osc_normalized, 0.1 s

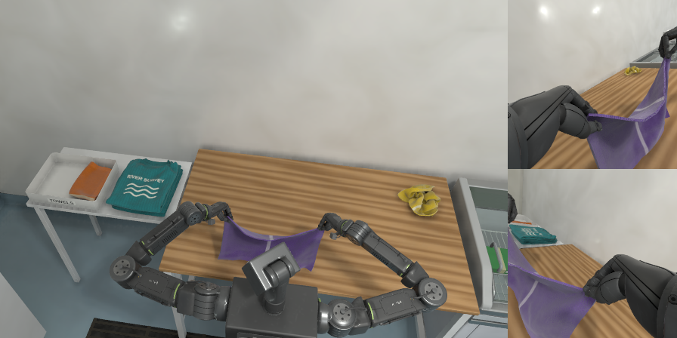R 470 -169 317, 10 42 -90, 92 31 25, 0, tips 11 37 104, 18 39 105, 3 43 107, -11 38 103, -23 40 92. L 469 189 308, 3 -51 -86, -90 36 -24, 0, tips 12 -31 105, 18 -41 105, 2 -43 106, -11 -39 102, -24 -40 92. Base. Camera -534 19 1651, 69 6 -72, 12 -99 3

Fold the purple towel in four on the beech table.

[-0.002, -0.010, 0.000, 0.000, 0.000, 0.000, 1.00, 0.000, 0.000, 0.000, 0.000, 0.000, 0.000, 0.000, 0.000, 0.000, 0.000, 0.000, 0.000, 0.000, 0.000, 0.000, -0.002, -0.010, 0.003, 0.000, 0.000, 0.000, 1.00, 0.000, 0.000, 0.000, 0.000, 0.000, 0.000, 0.000, 0.000, 0.000, 0.000, 0.000, 0.000, 0.000, 0.000, 0.000, -0.015, 0.074, 0.004]
